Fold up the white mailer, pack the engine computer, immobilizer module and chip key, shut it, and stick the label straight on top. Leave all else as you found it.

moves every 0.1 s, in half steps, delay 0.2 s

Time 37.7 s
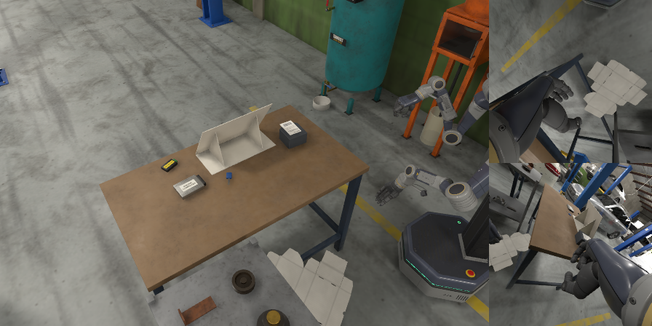C544 R693795634474597495405474482011t518529606i518565607m506544574r490540566l478539560e763816619 L661868549425554461480425437050t515486624i521421625m504421625r488420622l473418609e703784487

L491558571482500532500
L497534544490500519500
R502498498 L500510514
hold
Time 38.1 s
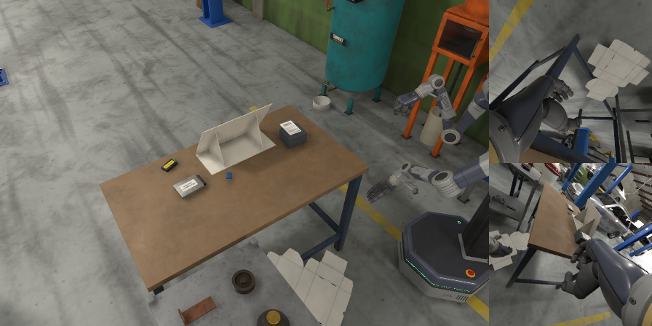C544 R693795634475597495405474482011t518529606i518565607m506544574r490540566l478539560e763816619 L658879563417532454497415447050t515486624i521421625m504421625r488420622l473418609e706794512

hold
hold
hold
R500500498 L500498498
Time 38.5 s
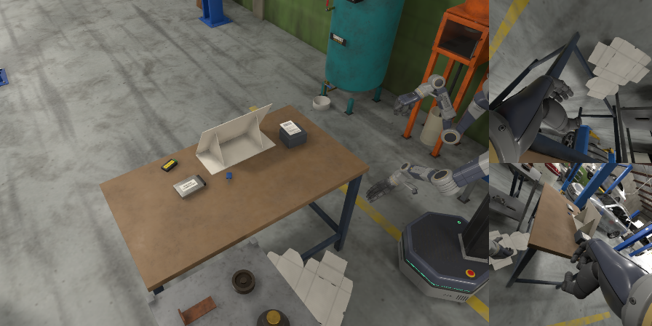C544 R693795634475597495405474482011t518529606i518565607m506544574r490540566l478539560e763815619 L658879563417532454497416446050t515486624i521421625m504421625r488420622l473418609e706794512

R500500498
hold
L500500498
hold
hold
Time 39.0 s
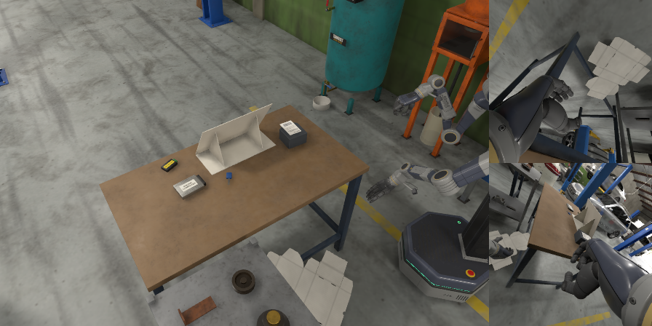C544 R693795634475597495405474482011t518529606i518565607m506544574r490540566l478539560e763815619 L658879563417532454497416446050t515486624i521421625m504421625r488420622l473418609e706794512

R502500498 L502500500
R502506498e498508496 L502506500e498506502
R502516498e497518496 L502516498e498516502
R502526500e498526500 L502526498e498526500
